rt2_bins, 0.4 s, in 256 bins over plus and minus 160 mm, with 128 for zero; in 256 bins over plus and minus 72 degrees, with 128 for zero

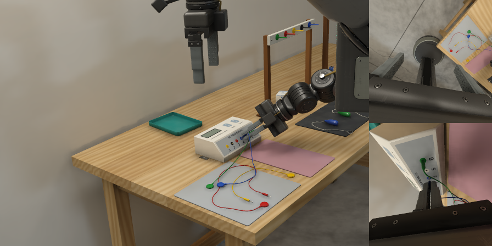R 403 -451 53, 81 15 -56, -58 29 -76, 4. L 382 62 427, 0 0 -100, 0 -100 0, 110. Camera 127 1011 713, 29 -88 -38, -96 -28 -8

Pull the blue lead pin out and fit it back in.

0 130 128 126 128 128 128 254 128 128 128 128 128 128 0
